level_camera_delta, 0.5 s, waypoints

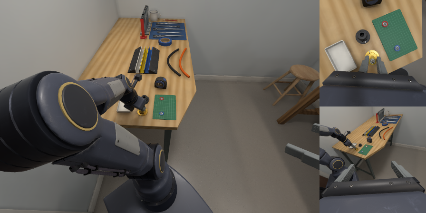R 330 281 132, -44 50 75, 88 8 47, 110. L -93 521 414, 21 92 33, 85 0 -53, 23. Camera 570, 0 78 63, 100 0 0

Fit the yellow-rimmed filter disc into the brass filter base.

R500500500 L499502501500500500499
